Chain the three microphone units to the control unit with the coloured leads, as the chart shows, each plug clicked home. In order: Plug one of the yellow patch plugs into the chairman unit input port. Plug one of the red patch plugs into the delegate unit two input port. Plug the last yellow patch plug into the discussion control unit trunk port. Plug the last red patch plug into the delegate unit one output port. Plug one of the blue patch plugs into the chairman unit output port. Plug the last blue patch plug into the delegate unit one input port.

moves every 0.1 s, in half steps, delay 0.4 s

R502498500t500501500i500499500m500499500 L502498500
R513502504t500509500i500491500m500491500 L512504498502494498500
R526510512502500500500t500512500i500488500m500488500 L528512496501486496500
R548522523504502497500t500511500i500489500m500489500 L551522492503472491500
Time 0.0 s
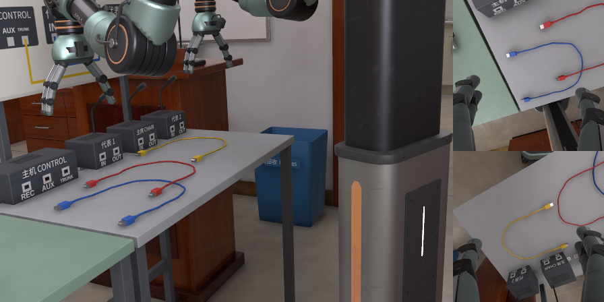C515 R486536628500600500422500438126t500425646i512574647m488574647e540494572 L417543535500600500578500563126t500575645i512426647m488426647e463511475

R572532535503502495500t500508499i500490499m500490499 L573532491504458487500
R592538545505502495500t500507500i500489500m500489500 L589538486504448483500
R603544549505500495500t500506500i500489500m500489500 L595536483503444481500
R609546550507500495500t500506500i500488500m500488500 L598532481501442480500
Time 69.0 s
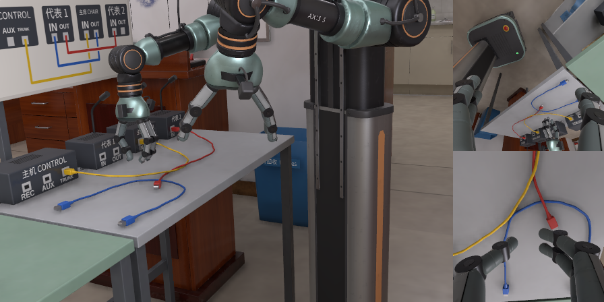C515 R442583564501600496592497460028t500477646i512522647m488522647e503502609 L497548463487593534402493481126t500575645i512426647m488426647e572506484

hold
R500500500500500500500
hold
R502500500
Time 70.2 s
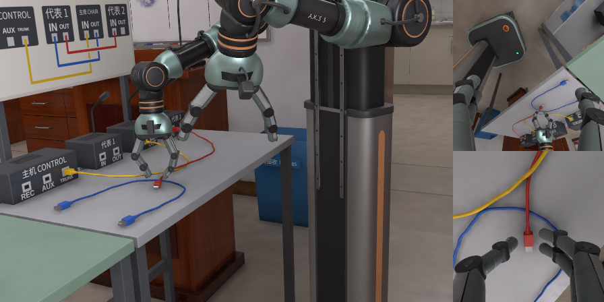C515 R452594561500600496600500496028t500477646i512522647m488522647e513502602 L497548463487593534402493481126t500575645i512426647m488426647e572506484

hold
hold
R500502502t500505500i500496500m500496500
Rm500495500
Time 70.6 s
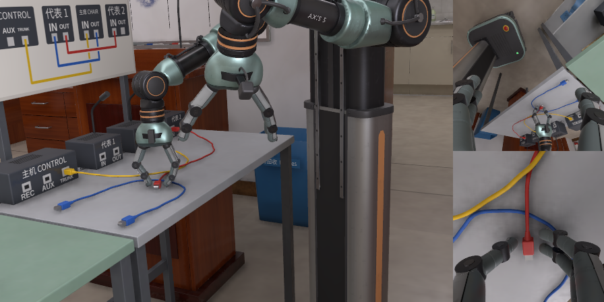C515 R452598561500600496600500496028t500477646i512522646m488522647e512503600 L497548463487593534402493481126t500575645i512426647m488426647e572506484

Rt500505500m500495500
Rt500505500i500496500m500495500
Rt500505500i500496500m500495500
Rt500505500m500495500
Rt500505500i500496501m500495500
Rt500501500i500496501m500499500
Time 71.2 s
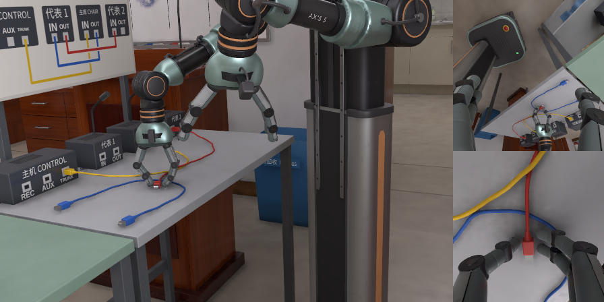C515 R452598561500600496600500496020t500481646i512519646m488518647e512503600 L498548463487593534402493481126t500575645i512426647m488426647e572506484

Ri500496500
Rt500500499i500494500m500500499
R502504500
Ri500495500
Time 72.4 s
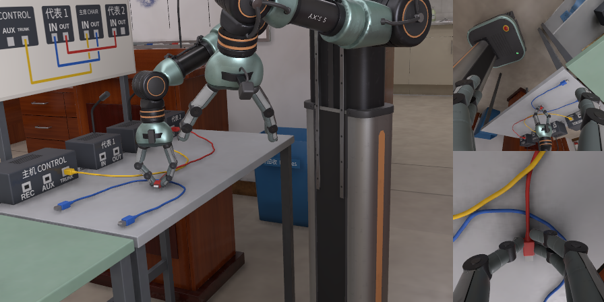C515 R452597561500600496600500496008t500487645i512509646m488513646e512503600 L497548463487593534402493481126t500575645i512426647m488426647e572506484

R474456581499588492500
R472474593497592492500
R471490600497592492500
R469500604495592495500
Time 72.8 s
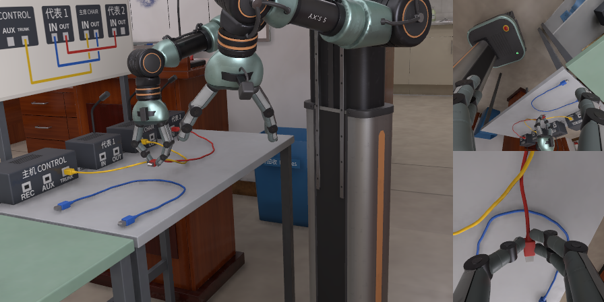C515 R450583564500600496595498468007t500488644i512510646m488514646e512500610 L498548463487593535402493481126t500575645i512426647m488426647e572506484

R466510610495594495500
R464518607495590497500
R458530606493592497500
R456540594494586499500
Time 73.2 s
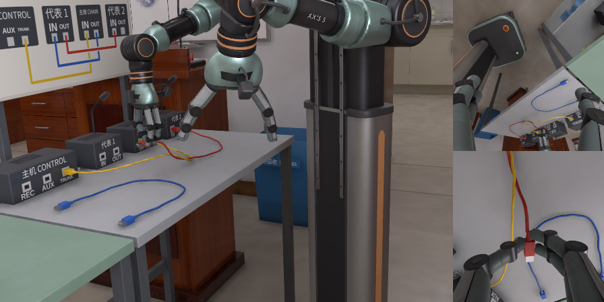C515 R444577583502600493557493418007t500488644i512510646m488514647e500487632 L497547463487593534402493481126t500575645i512426647m488426647e572506484

R455546574496568501500
R457546549498546500500
R468536527498522500500
R478524514500508502500
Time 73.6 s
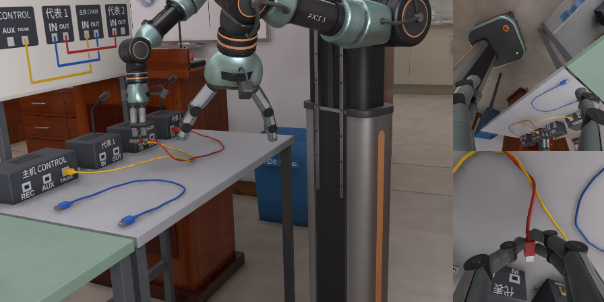C515 R435582608499599488485488402007t500488644i512510646m488514647e488473645 L497547463487593534402493481126t500575645i512426647m488426647e572506484

R489510506
hold
hold
hold
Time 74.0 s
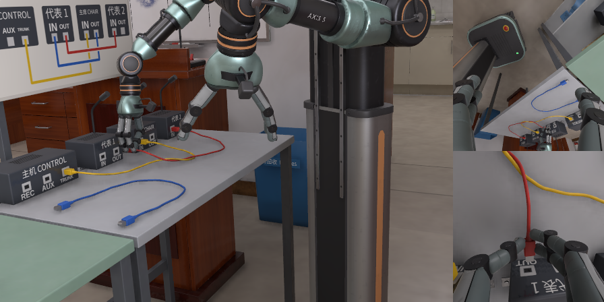C515 R426591618495599486457486411007t500488644i512510646m488514647e486480639 L497547463487593534402493481126t500575645i512426647m488426647e572506484

hold
R502498500500500500500
R498498502498500500500
R495498505496500501500
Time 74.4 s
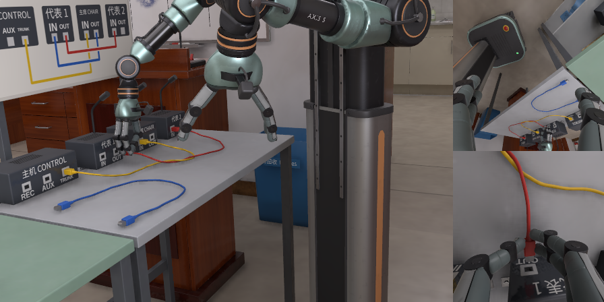C515 R425592618494599487457486411007t500488644i512510646m488514647e486480638 L497547463487593534402493481126t500575645i512426647m488426647e572506484

R491498507
R493498505498500502500
R493498505
R493498505498500500500
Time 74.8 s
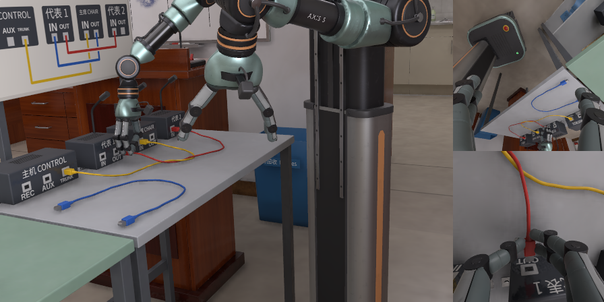C515 R424592618494599486457485411007t500488644i512510646m488514647e485480638 L497547463487593534402493481126t500575645i512426647m488426647e572506484

R492496503
R492496503
R493498505
R493498505
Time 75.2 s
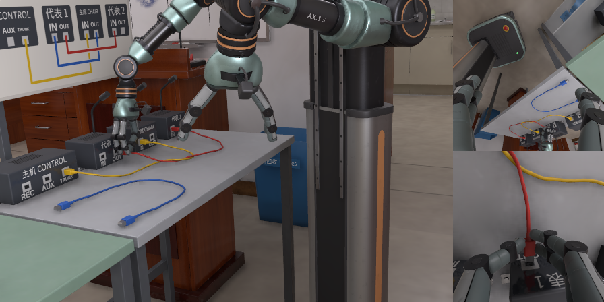C515 R422592620494599485457483411007t500488644i512510646m488514647e484481638 L497547463487593534402493481126t500575645i512426647m488426647e572506484

R491498505
R489498506
R487498506
R485498506
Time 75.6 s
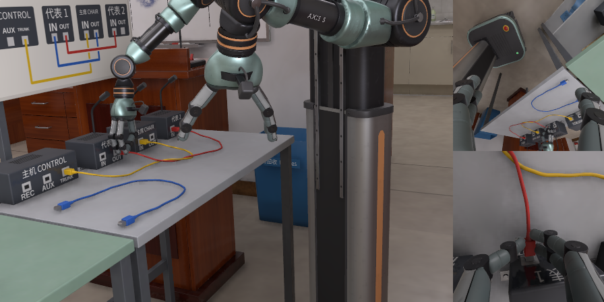C515 R421592621494599484457483411007t500488644i512510646m488514647e482481637 L497547463487593534402493481126t500575645i512426647m488426647e572506484

R483498509
R481498509
R477498512
R479498511
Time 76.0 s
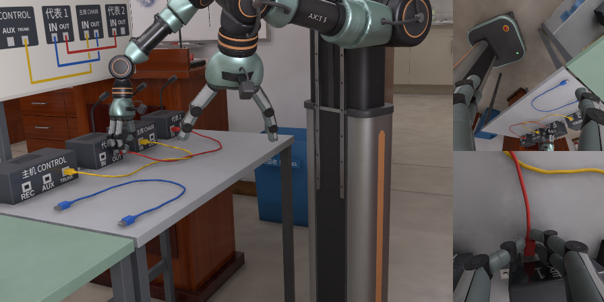C515 R420592621494599484457483411007t500488644i512510646m488514647e481481637 L498547463487593534402493481126t500575645i512426647m488426647e572506484

R481498509
hold
hold
hold
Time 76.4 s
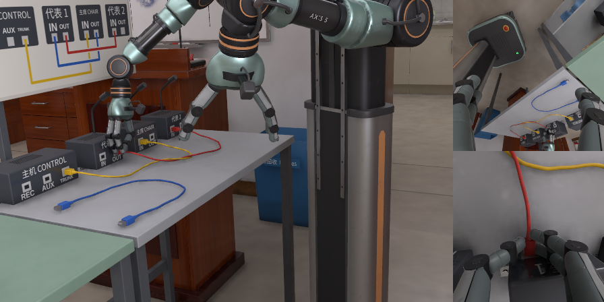C515 R418592622494599484457483411007t500488644i512510646m488514647e480482636 L498547463487593535402493481126t500575645i512426647m488426647e572506484

R487498506
R494498503
R500498500
R506498497
R507498495
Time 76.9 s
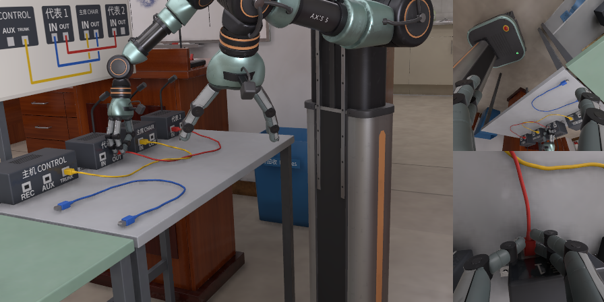C515 R418592622494599484457483411007t500488644i512510646m488514647e481482636 L498547463487593535402493481126t500575645i512426647m488426647e572506484

R509498495
hold
hold
R506498497t500525486i500480489m500477489
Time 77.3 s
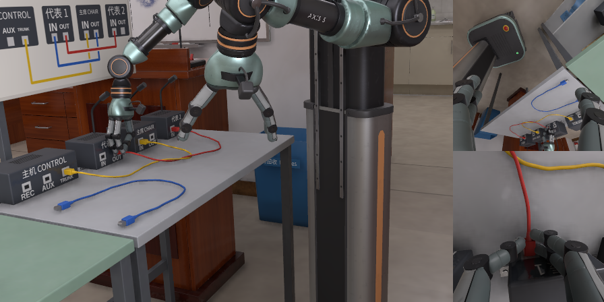C515 R419592622494599484457483411007t500488644i512510646m488514647e481481637 L497547464487593534402493481126t500575645i512426647m488426647e572506484

R504498497t500511494i500492495m500489494
R504498499t500495500i500507500m500503499
R502498500t500489502i500512501m500508500
Rt500488502i500513501m500508500
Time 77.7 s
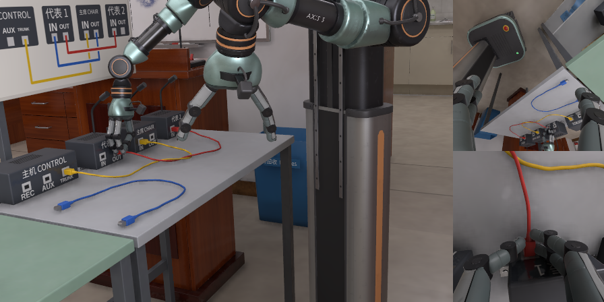C515 R419592622493599484457483411007t500488644i512510646m488514647e482481637 L497547463487593534402493481126t500575645i512426647m488426647e572506484

R502496500i500509501m500507501
R507482495t500497500i500503500m500503500
R512466484502494500500m500501500
R515458455504480499500t500501500m500499500
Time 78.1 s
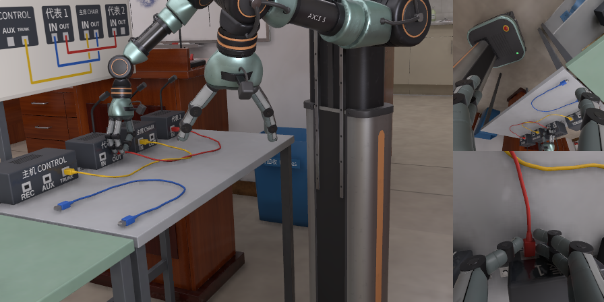C515 R419592622494599484457483411023t500479645i512519646m488520646e481481637 L497548463487593534402493481126t500575645i512426647m488426647e572506484

R516458423504466499500
R506466396504454501500
R493478378506444501500
R480486371506442501500
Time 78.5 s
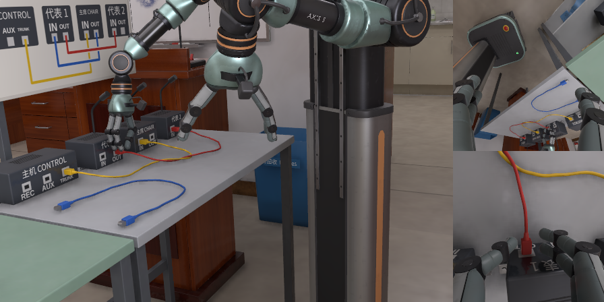C515 R421587617495599485463484408029t500476645i512522647m488523647e482477640 L497547464487593534402493481126t500575645i512426647m488426647e572506484

R475490374506442501500
R472494371507442503500
R472498373507442505500
R470500373507442505500
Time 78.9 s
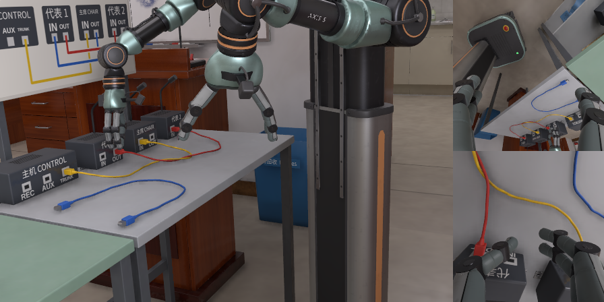C515 R420582597499599488494488401028t500477645i512522647m488522647e483482636 L497547463487593534402493481126t500575645i512426647m488426647e572506484

R469502375505442505500
R469506375505444505500
R470510381505446505500
R471512389503450506500
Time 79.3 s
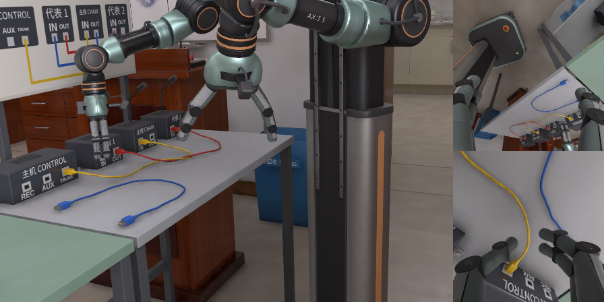C515 R413582568501600493540493409028t500477645i512522647m488522647e481501607 L497547463487593534402493481126t500575645i512426647m488426647e572506484

R474516407503456506500
R481516430501468506500
R489512455501480504500
R497506480500490502500
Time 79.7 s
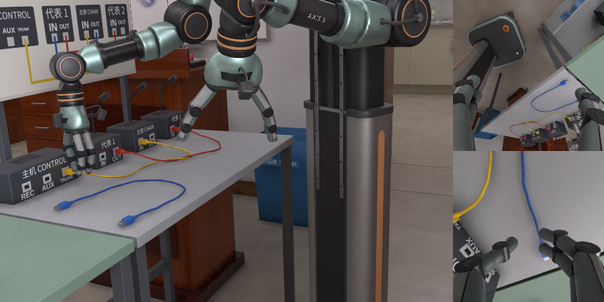C515 R407584545500600496569497428028t500477645i512522647m488522647e476504586 L497548463487593534402493481126t500575645i512426647m488426647e572506484

R499500494
hold
hold
hold
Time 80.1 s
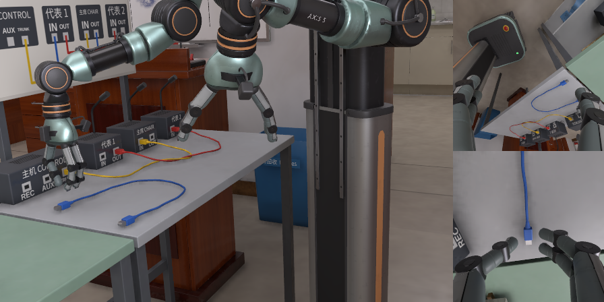C515 R403587531498600497583500445028t500477645i512522647m488522647e470502570 L497548463487593534402493481126t500575645i512426647m488426647e572506484

hold
hold
R503500504
hold
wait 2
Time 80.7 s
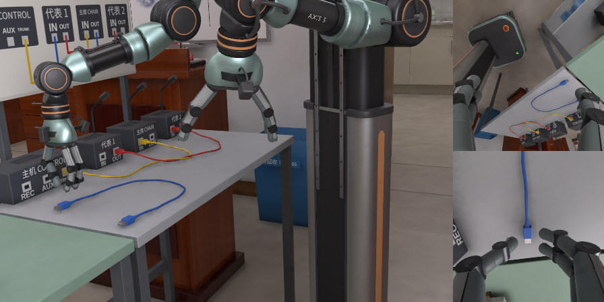C515 R403587532498600497583500445028t500477645i512522647m488522647e470502570 L497548463487593534402493481126t500575645i512426647m488426647e572506484

R500512502
R503528504500502500500
R503540504
R502542502
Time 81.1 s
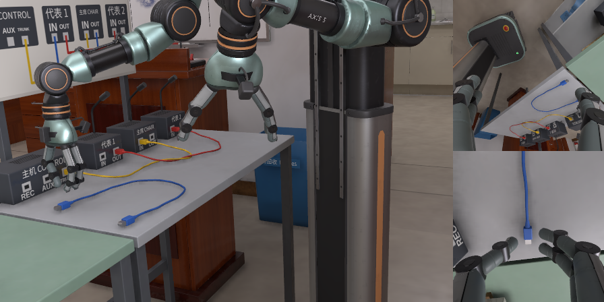C515 R403587532498600496583500445028t500477645i512522647m488522647e470502571 L497548463487593534402493481126t500575645i512426647m488426647e572506484

R502532502
R502520500
hold
R502500502
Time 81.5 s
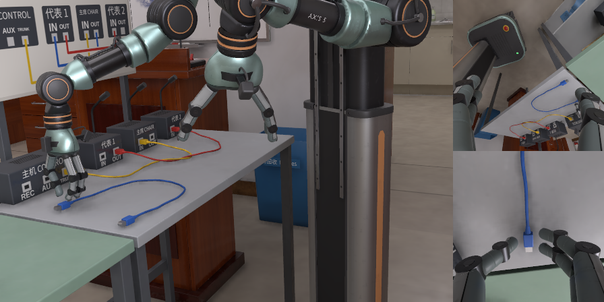C515 R403595533498600497583500444028t500477645i512522647m488522647e467501568 L497548463487593534402493481126t500575645i512426647m488426647e572506484

hold
R500498502
Rt500504500i500496500m500496500
R500500500t500505500m500495500
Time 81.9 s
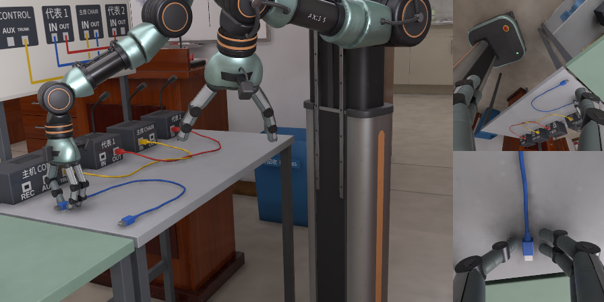C515 R403598532498600497583500444028t500477645i512522646m488522647e465500567 L497548463487593534402493481126t500575645i512426647m488426647e572506484

R500502500t500505500i500495500m500495500
Rt500505500i500496500m500495500
R502502502t500505500i500496500m500495500
Rt500505500i500496500m500495500
Rt500505500i500496500m500495500
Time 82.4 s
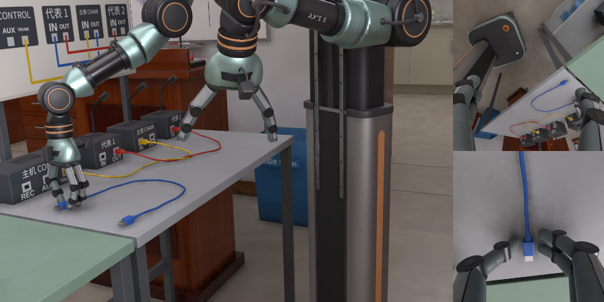C515 R403598532498600497583500444021t500480645i512519646m488519647e465500567 L497548463487593534402493481126t500575645i512426647m488426647e572506484

Rt500500499i500496501m500500499
Ri500496500m500500499
Rt500499499i500495500
Ri500496500
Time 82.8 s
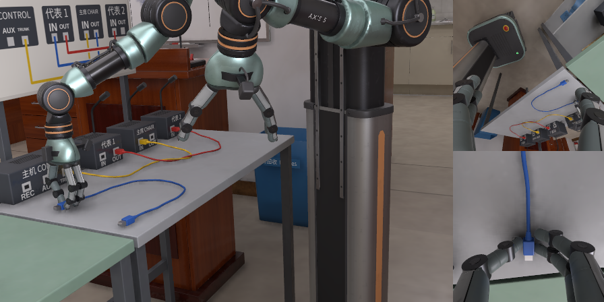C515 R403598532498600497583500444013t500484646i512515646m488514647e465500567 L497548463487593534402493481126t500575645i512426647m488426647e572506484

Rt500499500i500496500
Ri500501500
Rt500512496i500492497m500491497
R503500504t500524488i500484492m500482492
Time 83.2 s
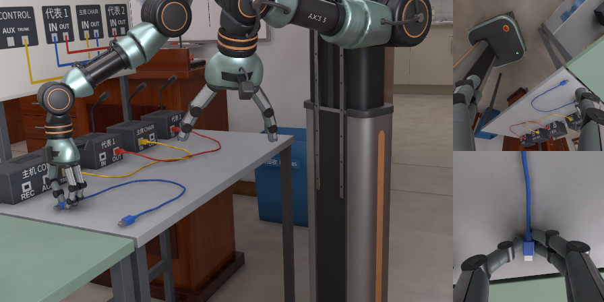C515 R403598532498600497583500444012t500484645i512512646m488515647e465500567 L497548463487593534402493481126t500575645i512426647m488426647e572506484

R503486504500502500500t500530483i500478489m500476489
R503468508500506500500t500529483i500477488
R510446525498514500500
R524434549498524498500m500476488
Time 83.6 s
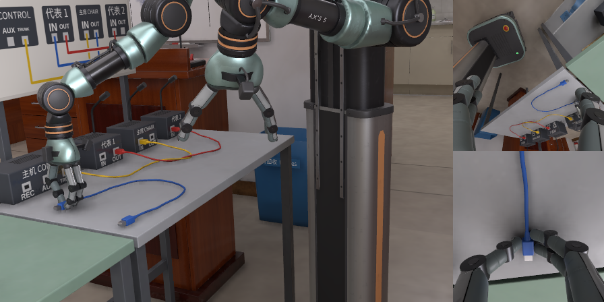C515 R403598532498600497583500444009t500485645i512509646m488513646e465500567 L497548463487593534402493481126t500575645i512426647m488426647e572506484

R536438577497534496500
R546450600499540496500
R552464615497544494500
R554474617497542494500
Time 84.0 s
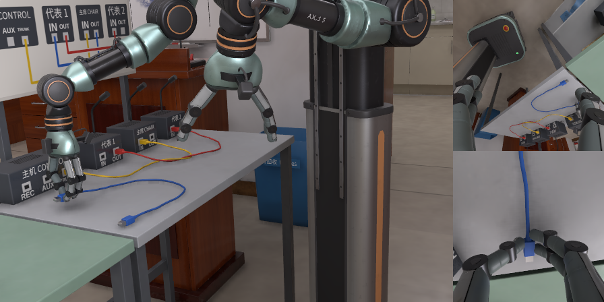C515 R404592535498600496580500440007t500487643i512509646m488513646e470502571 L497548463487593535402493481126t500575645i512426647m488426647e572506484

R555484619497538496500
R555488621497536496500
R554492617497534496500
R555494621497534496500
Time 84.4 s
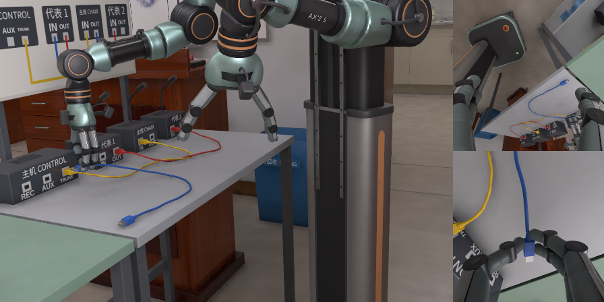C515 R414581556499600495558496418007t500487643i512509646m488513646e483503600 L497548463487593535402493481126t500575645i512426647m488426647e572506484

R555498621495534497500
R555500619496532499500
R555502619498532498500
R552502617498532498500
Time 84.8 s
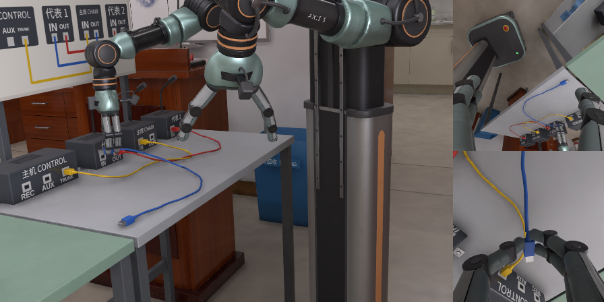C515 R425579581500600494534494406007t500487643i512509646m488513646e488491628 L497548463487593535402493481126t500575645i512426647m488426647e572506484

R552504617496532499500
R550506618496532499500
R548510618496534499500
R547514622498536498500
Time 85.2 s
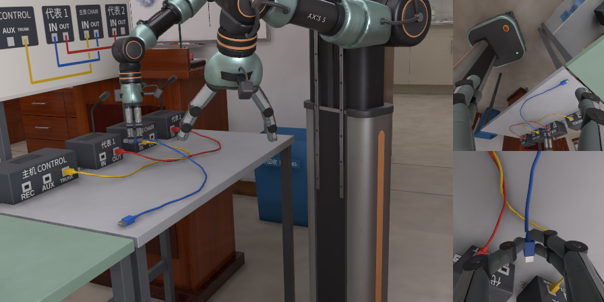C515 R436579607499600491511491401007t500487643i512509646m488513646e487468648 L497547463487593534402493481126t500575645i512426647m488426647e572506484

R541520619496538499500
R530526615496538501500
R509534596498534500500
R488538569498528500500
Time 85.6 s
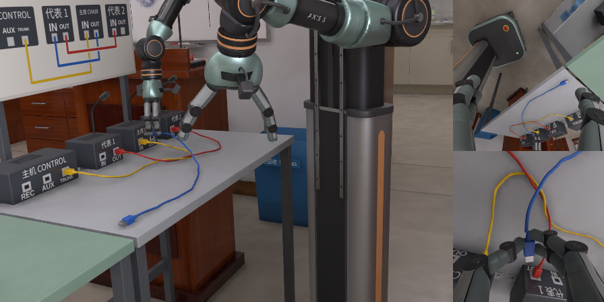C515 R446581632498599488486488402007t500487643i512509646m488513646e485454654 L497547463487593534402493481126t500575645i512426647m488426647e572506484

R479532536498516500500
R480522517500508500500
R488510504
hold
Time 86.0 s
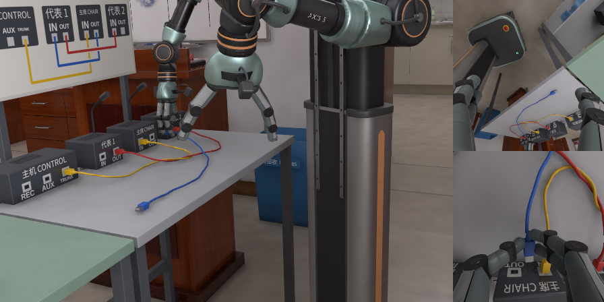C515 R450588654495599487462486409007t500487643i512509646m488513646e490462651 L498547464487593534402493481126t500575645i512426647m488426647e572506484

hold
R502496500
hold
hold
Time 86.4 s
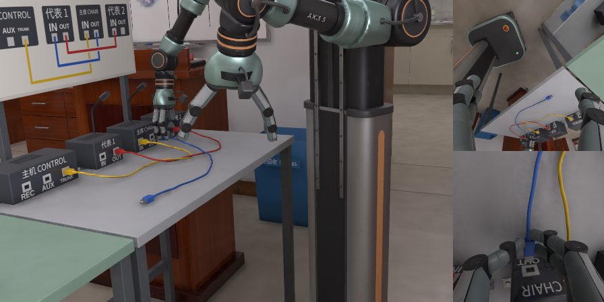C515 R446592658495599486457485411007t500487643i512509646m488513646e490468648 L497547463487593534402493481126t500575645i512426647m488426647e572506484

hold
R500498500
R496498501498500500500
R492498501494500501500
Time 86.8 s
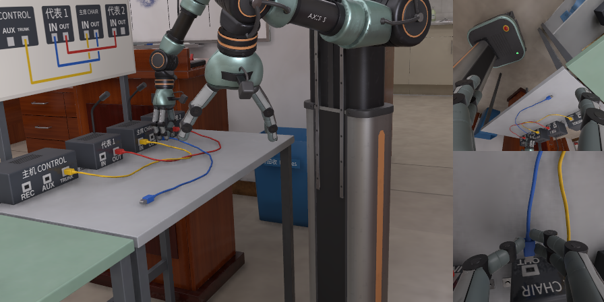C515 R446592658495599487457486411007t500487643i512509646m488513646e490468648 L497547464487593534402493481126t500575645i512426647m488426647e572506484

R490498503
R490498503496500501500
R492498503
R492498503
R493498505
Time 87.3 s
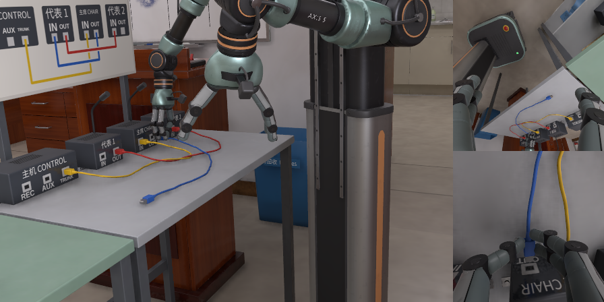C515 R445592658494599485457484411007t500487643i512509646m488513646e489469648 L497547463487593534402493481126t500575645i512426647m488426647e572506484

R493498505
R490498503
R490498503
R491498505
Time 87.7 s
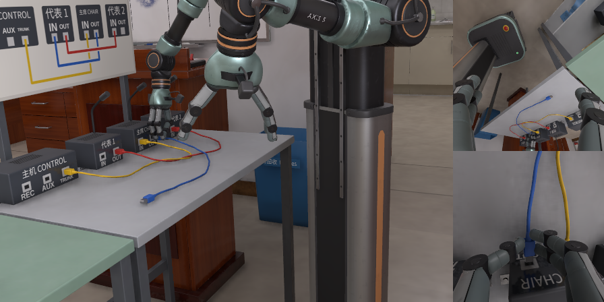C515 R443592659494598483457482412007t500487643i512509646m488513646e487471646 L497547463487593534402493481126t500575645i512426647m488426647e572506484

R489498506
R485498508
R485498508
R483498509
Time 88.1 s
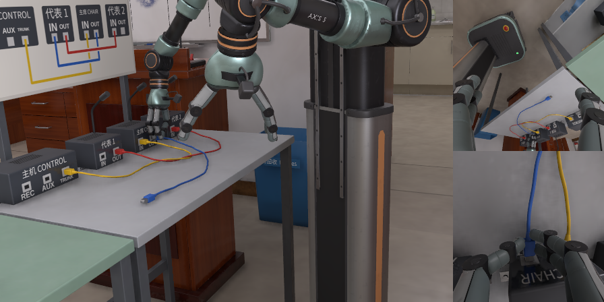C515 R442592660495598483457482412007t500487643i512509646m488514646e486472646 L498547463487593534402493481126t500575645i512426647m488426647e572506484

R479498509
R477498512
R477498512
R481498509
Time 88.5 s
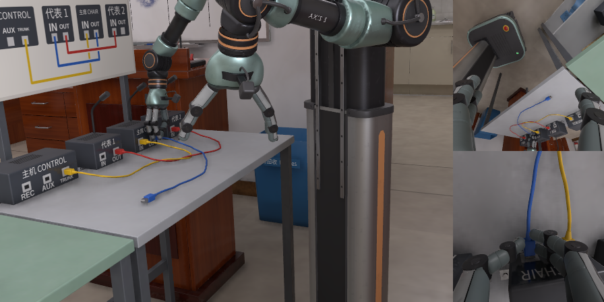C515 R441592661495598483457482412007t500488643i512509646m488514646e485473644 L498547463487593534402493481126t500575645i512426647m488426647e572506484

hold
hold
R487498506
R494498503
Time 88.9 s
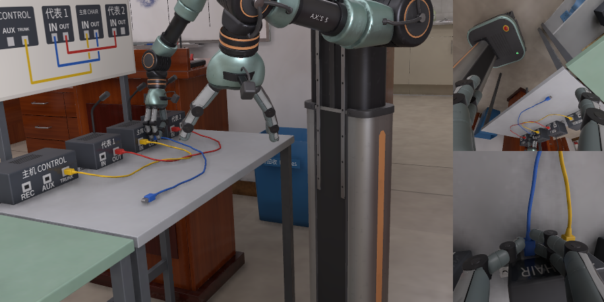C515 R440592661494598483457482412007t500488643i512509646m488514646e484474644 L498547463487593535402493481126t500575645i512426647m488426647e572506484

R500498500
R504498497
R507498495
R509498495
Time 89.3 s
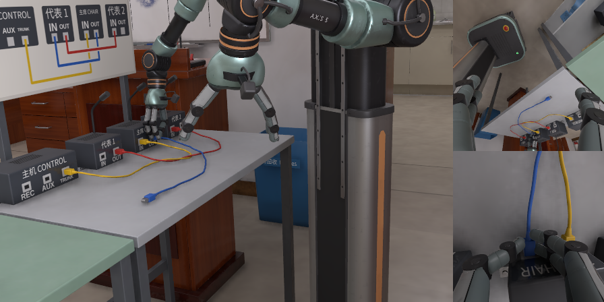C515 R440592661494598483457482412007t500488643i512509646m488514646e484474644 L498547463487593535402493481126t500575645i512426647m488426647e572506484

R509498495
hold
hold
R506498497t500523487i500480490m500479490
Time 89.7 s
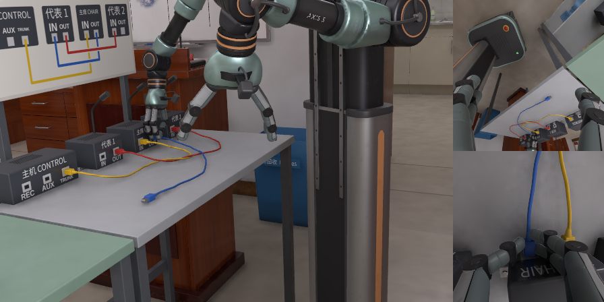C515 R440592661494598483457482411007t500488643i512509646m488514646e486472645 L497547464487593534402493481126t500575645i512426647m488426647e572506484

R504498497t500511495i500493496m500490495
R504498499t500495501i500507500m500503500
R502498500t500490502i500512501m500508500
Rt500488502i500513501m500509500
R500496500i500509501
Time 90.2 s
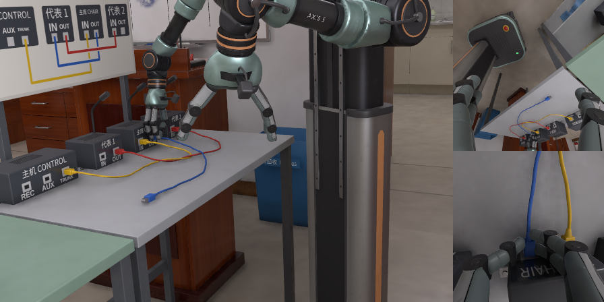C515 R440592661494598483457482412007t500487643i512510646m488514646e486472645 L497547463487593534402493481126t500575645i512426647m488426647e572506484

R505484495500498502500t500497500i500504500m500503500
R512468484500494502500
R522460456502484500500t500501500i500499500m500499500
R525460425504472499500
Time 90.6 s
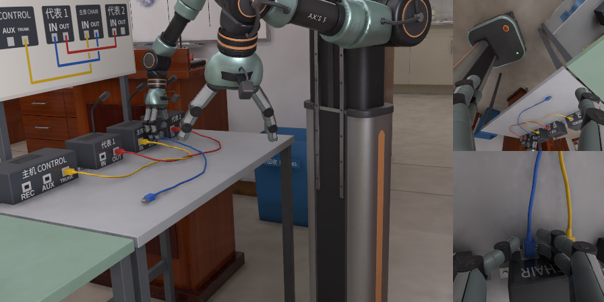C515 R440592661494598483457482412028t500477645i512522647m488522646e485472645 L497547463487593534402493481126t500575645i512426647m488426647e572506484

R521468398504462499500
R512478381504456499500
R505486372504454501500
R501490376504454501500
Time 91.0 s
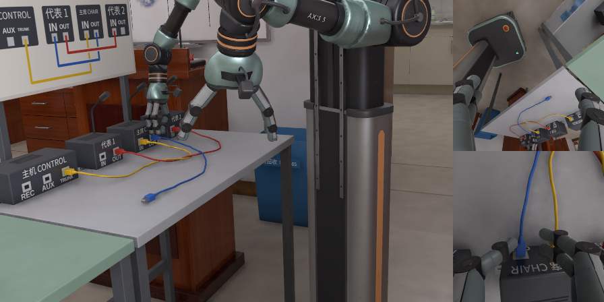C515 R443585653496599485467484407028t500476645i512522647m488522646e486460652 L497547464487593534402493481126t500575645i512426647m488426647e572506484

R497492373507452503500
R493492376507452503500
R491494376505452503500
R491496374505454503500
